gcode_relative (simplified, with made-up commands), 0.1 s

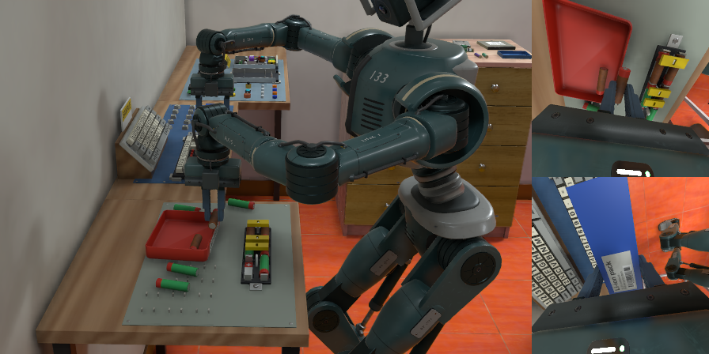R 428 -352 131, 0 0 -100, -98 18 0, 58. L 471 93 75, 0 2 -100, -97 24 0, 16. Base. Camera 581 1320 711, -16 -90 -41, -99 17 1

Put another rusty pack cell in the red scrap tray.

T1 G91 G1 X0.0 Y0.0 Z0.0 A0.0 B0.0 C0.0 S48.7
T2 G91 G1 X6.4 Y-14.6 Z-5.6 A0.0 B-0.1 C-0.3 S0.3
